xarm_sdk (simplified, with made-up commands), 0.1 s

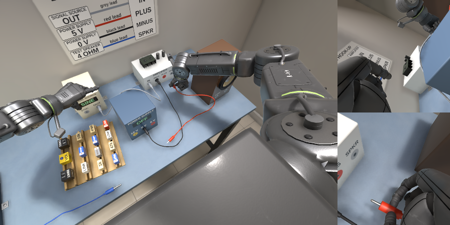R 552 -340 862, 30 46 -83, 0 -87 -49, 1, tips 15 28 90, 17 47 92, 5 38 53, -8 36 47, -18 35 43. L 568 17 1003, 44 -32 -84, -17 89 -43, 61, tips 13 11 103, 13 -89 104, 5 -37 62, -8 -34 56, -18 -33 50. Base. Head -32 57. Camera 114 -38 1465, 45 -29 -84, -53 -85 0
right.set_servo_cartesian([551.8, -339.5, 861.9, -149.6, -15.4, -8.9])
right.set_gripper_position(13)
right.move_thumb(14.7, 28.2, 90.2)
right.move_index(17.0, 46.6, 91.9)
right.move_middle(5.4, 37.5, 53.0)
right.move_ring(-8.2, 36.0, 46.8)
right.move_little(-18.3, 34.9, 42.8)
left.set_servo_cartesian([567.6, 17.4, 1003.5, -152.7, 19.8, -159.3])
left.set_gripper_position(643)
left.move_thumb(12.9, 10.8, 102.9)
left.move_index(12.8, -88.9, 103.9)
left.move_middle(5.4, -36.5, 62.1)
left.move_ring(-8.2, -33.8, 55.7)
left.move_little(-17.8, -33.0, 50.0)
base.move(0.0, 0.0, 0.0)
head.move(-32.1, 57.5)

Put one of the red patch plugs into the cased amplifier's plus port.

right.set_servo_cartesian([558.7, -340.7, 853.7, -150.8, -15.4, -10.6])
right.set_gripper_position(0)
right.move_thumb(15.9, 38.3, 85.6)
right.move_index(17.8, 36.1, 85.2)
right.move_ring(-8.3, 35.4, 47.2)
right.move_little(-18.0, 34.7, 42.9)
left.set_servo_cartesian([567.5, 17.3, 1003.5, -152.7, 19.8, -159.3])
left.set_gripper_position(640)
left.move_thumb(13.4, 10.3, 103.3)
left.move_index(12.7, -88.4, 103.7)
left.move_middle(5.4, -36.6, 61.9)
left.move_ring(-8.2, -33.8, 55.8)
left.move_little(-17.3, -33.0, 49.3)
base.move(0.0, 0.2, 0.0)
